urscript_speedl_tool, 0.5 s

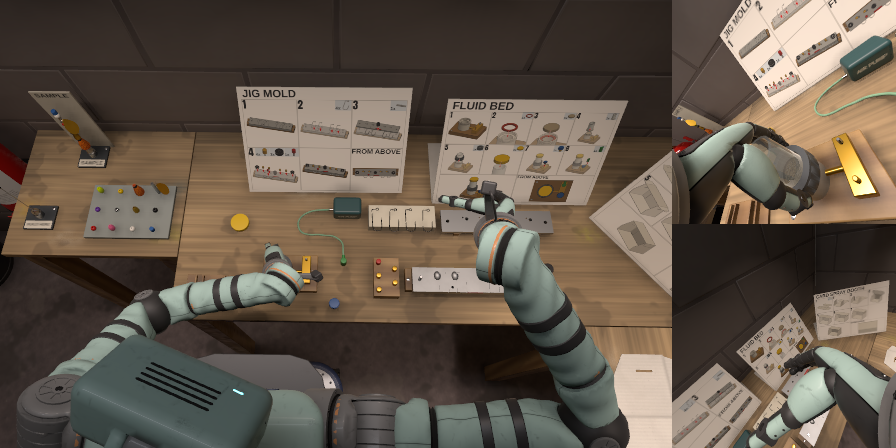R 215 709 336, -49 60 63, 87 39 31, 81, tips 13 -10 103, 18 89 104, 3 90 105. L -141 1110 340, 1 100 0, 42 0 -91, 58, tips 13 -4 104, 20 -75 106, 6 -75 105. Base. Camera 1187, 0 93 38, 100 0 0

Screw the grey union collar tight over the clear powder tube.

speedl(in_tool([0.000, -0.001, 0.000, 0.00, 0.00, 0.00]), a=5) # right
rq_move(0) # right
set_thumb([0.000, 0.000, 0.000]) # right
set_index([0.000, 0.000, 0.000]) # right
set_middle([0.000, 0.000, 0.000]) # right
speedl(in_tool([-0.001, -0.002, 0.001, -0.01, 0.01, 1.07]), a=5) # left
rq_move(135) # left
set_thumb([0.003, -0.049, -0.010]) # left
set_index([-0.002, 0.019, -0.002]) # left
set_middle([0.000, 0.019, -0.005]) # left
set_base([0.000, 0.000, 0.000])
